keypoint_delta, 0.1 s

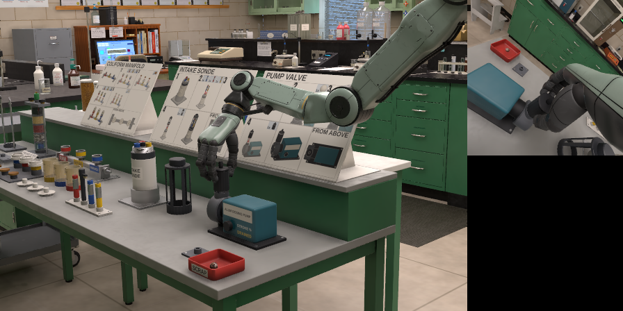R -46 418 1723, 0 100 0, -72 0 -70, 48, tips 20 22 149, 31 89 150, 8 90 150, -13 48 80. Base. Camera 578, 0 21 98, 100 2 0

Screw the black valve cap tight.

R500498501485501504515500491t500500500i500500500m500500500r500500500 B500500500
